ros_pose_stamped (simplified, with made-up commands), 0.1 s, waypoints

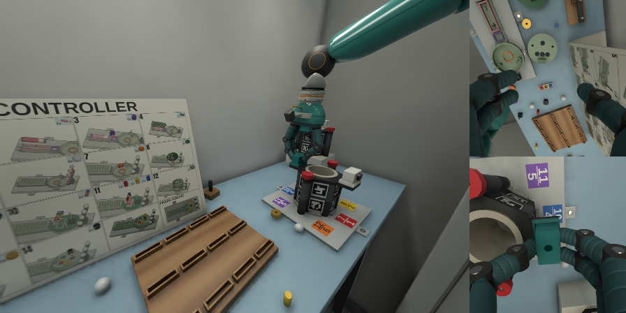R 337 -508 137, 4 0 -100, 98 -20 4, 16, tips 0 -17 144, 12 17 146, -12 17 146. L 478 166 290, 0 0 -100, 87 -50 0, 62, tips 0 40 145, 12 -39 146, -12 -39 146. Base. Head -46 20. Camera 172 -66 291, 65 -67 -34, -72 -70 0
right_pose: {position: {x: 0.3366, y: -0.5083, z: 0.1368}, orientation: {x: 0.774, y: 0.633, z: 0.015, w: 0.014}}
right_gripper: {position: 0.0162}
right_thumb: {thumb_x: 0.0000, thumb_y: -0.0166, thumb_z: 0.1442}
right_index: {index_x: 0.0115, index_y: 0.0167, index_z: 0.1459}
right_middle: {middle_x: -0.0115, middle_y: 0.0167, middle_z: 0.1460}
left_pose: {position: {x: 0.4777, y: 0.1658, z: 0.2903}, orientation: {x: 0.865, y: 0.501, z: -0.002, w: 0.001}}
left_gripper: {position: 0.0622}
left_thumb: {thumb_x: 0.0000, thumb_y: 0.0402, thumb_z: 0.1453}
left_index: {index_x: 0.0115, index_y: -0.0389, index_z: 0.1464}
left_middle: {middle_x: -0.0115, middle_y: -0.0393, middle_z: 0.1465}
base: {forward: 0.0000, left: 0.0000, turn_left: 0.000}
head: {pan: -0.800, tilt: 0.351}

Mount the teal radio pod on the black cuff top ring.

right_pose: {position: {x: 0.3360, y: -0.5090, z: 0.1241}, orientation: {x: 0.775, y: 0.632, z: 0.013, w: 0.012}}
right_gripper: {position: 0.0014}
right_thumb: {thumb_x: 0.0000, thumb_y: 0.0139, thumb_z: 0.1263}
right_index: {index_x: 0.0115, index_y: -0.0092, index_z: 0.1340}
right_middle: {middle_x: -0.0115, middle_y: -0.0100, middle_z: 0.1333}
left_pose: {position: {x: 0.4781, y: 0.1649, z: 0.2907}, orientation: {x: 0.868, y: 0.497, z: -0.007, w: -0.001}}
left_gripper: {position: 0.0626}
left_thumb: {thumb_x: 0.0000, thumb_y: 0.0407, thumb_z: 0.1456}
left_index: {index_x: 0.0115, index_y: -0.0393, index_z: 0.1464}
left_middle: {middle_x: -0.0115, middle_y: -0.0396, middle_z: 0.1465}
base: {forward: -0.0003, left: 0.0001, turn_left: 0.001}
head: {pan: -0.793, tilt: 0.352}
